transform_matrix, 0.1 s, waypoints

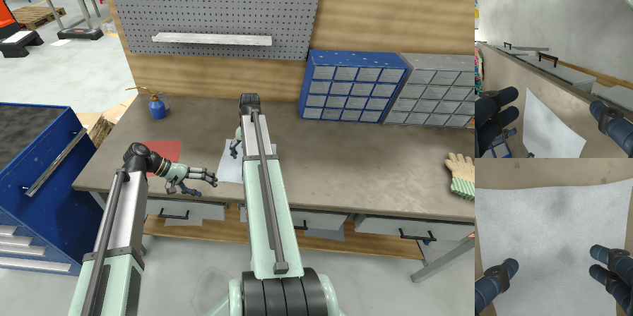R 505 -499 879, 0 1 -100, 75 66 1, 75, tips 0 -47 145, 12 46 146, -12 46 146. L 462 -272 900, -50 -58 -64, 41 49 -77, 76, tips 0 47 145, 12 -46 147, -12 -46 147. Camera 22 -52 1549, 53 -44 -72, -64 -77 0
right matrix: -0.661 0.751 0.000 0.505 0.751 0.661 0.011 -0.499 0.008 0.007 -1.000 0.879; gripper: 0.075; thumb: 0.000 -0.047 0.145; index: 0.012 0.046 0.146; middle: -0.012 0.046 0.146
left matrix: -0.765 0.412 -0.496 0.462 0.644 0.494 -0.584 -0.272 0.004 -0.766 -0.643 0.900; gripper: 0.076; thumb: 0.000 0.047 0.145; index: 0.012 -0.046 0.147; middle: -0.012 -0.046 0.147

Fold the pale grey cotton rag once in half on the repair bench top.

right matrix: -0.664 0.748 0.003 0.532 0.748 0.664 0.007 -0.529 0.003 0.007 -1.000 0.826; gripper: 0.077; index: 0.012 0.046 0.147; middle: -0.012 0.046 0.147
left matrix: -0.767 0.407 -0.496 0.462 0.642 0.497 -0.584 -0.272 0.008 -0.766 -0.642 0.899; gripper: 0.077; thumb: 0.000 0.048 0.145
